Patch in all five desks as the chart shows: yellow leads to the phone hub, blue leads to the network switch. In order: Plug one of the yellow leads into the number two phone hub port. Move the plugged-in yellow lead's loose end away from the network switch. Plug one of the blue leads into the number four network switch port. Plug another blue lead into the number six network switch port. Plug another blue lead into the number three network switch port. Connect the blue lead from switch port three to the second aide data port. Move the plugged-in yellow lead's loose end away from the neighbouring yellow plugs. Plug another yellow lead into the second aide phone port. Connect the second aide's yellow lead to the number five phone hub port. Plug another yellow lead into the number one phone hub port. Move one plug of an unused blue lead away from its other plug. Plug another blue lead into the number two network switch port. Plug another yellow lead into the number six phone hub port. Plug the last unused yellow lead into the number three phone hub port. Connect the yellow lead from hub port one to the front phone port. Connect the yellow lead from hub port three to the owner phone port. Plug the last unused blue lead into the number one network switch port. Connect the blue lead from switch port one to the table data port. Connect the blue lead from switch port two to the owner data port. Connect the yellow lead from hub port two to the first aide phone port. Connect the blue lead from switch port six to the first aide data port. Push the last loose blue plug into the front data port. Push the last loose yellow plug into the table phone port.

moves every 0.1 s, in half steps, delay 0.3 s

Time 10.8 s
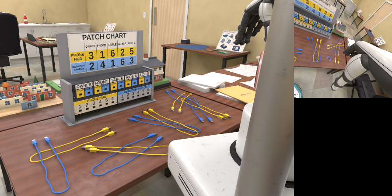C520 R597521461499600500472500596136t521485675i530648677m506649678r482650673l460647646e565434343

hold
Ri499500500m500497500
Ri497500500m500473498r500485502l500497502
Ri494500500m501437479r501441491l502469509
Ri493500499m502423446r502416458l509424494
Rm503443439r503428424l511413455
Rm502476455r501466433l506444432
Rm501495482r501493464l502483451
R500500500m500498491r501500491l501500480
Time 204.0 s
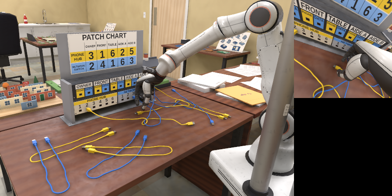C520 R495611526483598490450500586023t521536676i521597678m509562606r486557594l469556584e598500450

hold
R504500501
hold
R502498500
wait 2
Rt500501500i500498500
R502502499i500499500
R502506499500498500500m500500498r500500499l500500499
R502510500t500503500i500496500m499500500r500500499l500499500
R502510500500498500500t500501500i500499500m500500499
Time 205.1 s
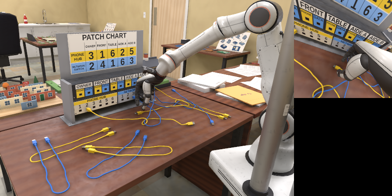C520 R495612526483598490450500586022t521536676i522596678m509562606r486557594l470556584e598500450

R502508500500496500500i500499500m500500501r500500501l500500501
R502508500t500501500i500498500r500501500
R502508500t500501500m500500499r500500499l501501499
R502508499t500502500m500500501r499500500l501500500
R502508499t500501500m500500499r500500499l501500499
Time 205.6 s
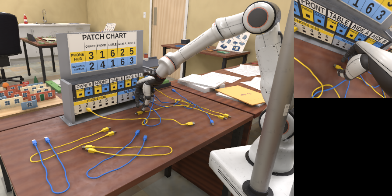C520 R495615527484598490447500585019t521538676i522595678m509562605r486557594l469555585e597500452

R502508499m500500501r500500501l500500501
R500508500t499501500
R502510499l500500501
R502498500500500500500t500501500
hold
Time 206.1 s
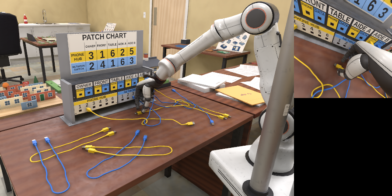C520 R495617527484598490447500585017t521539677i522593678m509562605r486557594l470556585e596501453

Rm499500501
R500500498i499500500
Rm499501501
Rm500501500
Rl501499500
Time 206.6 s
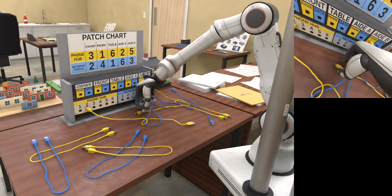C520 R495617527484598490447499585016t521540677i522593678m508562606r486557594l470556585e596501452

Rr500500499
R502502499i500499499
R502506499
R502508499i500499499
R502508499i499499500l501501500
R502508499
R502498499
Rr499500500
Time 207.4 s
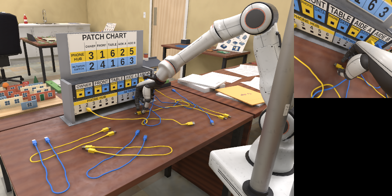C520 R495618527483598491447499585016t521540677i521592678m509562606r486557594l470555585e595501453

hold
Ri500499500
hold
hold
R500504498t500505500i500496500l500500499
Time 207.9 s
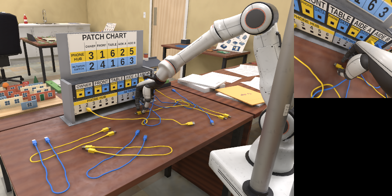C520 R495617527483598491447499585016t521540677i521592678m509562605r485557593l470556585e596501453

R500506498r501500500l499500500
Ri500495500
Rt500504500i501495500
Rt500504500i501495500l501500500
Rt500504500i501495500
R503506497498502501500t500504500i500495500
R501506496498506501500t500504500i500495500
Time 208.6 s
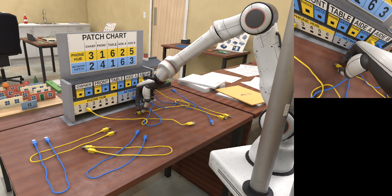C520 R495618527483598491447499585006t522547677i523585678m509562606r486557593l469556585e595501453

R501508496t500501500i500495500
R502510499i500499500
Rt500507498i501493498m500500498r500500499l500500499
R503510497t500508498i501493498m500500496r499501497l500500497
Rm500499495r500500496l500500496
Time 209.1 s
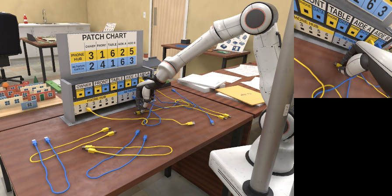C520 R495618527482598492450498586001t522549677i523580679m509562606r486557593l470556585e595501453

Rm500500495r500500496
Rm500500496r500501496l501501497
Rm500500497
R503508497
R503500497m500499500r499500500
R503488497r500500501l500500501
